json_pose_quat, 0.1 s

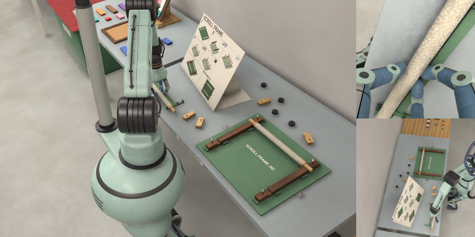R 261 431 22, 0 0 -100, 100 -6 0, 19, tips 0 -22 147, 11 10 144, -12 10 144. Base. Camera -274 -829 1047, 33 67 -66, 86 -51 -10
{"arm": {"position": [0.261, 0.431, 0.022], "rotation": [0.001, 0.727, 0.686, 0.001], "gripper": 0.019, "thumb": [0.000, -0.022, 0.147], "index": [0.011, 0.010, 0.144], "middle": [-0.012, 0.010, 0.144]}, "base": [0.000, 0.000, 0.000]}

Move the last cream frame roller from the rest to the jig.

{"arm": {"position": [0.261, 0.431, 0.029], "gripper": 0.002, "thumb": [0.000, -0.007, 0.140], "index": [0.002, 0.002, 0.138], "middle": [-0.004, 0.002, 0.138]}}
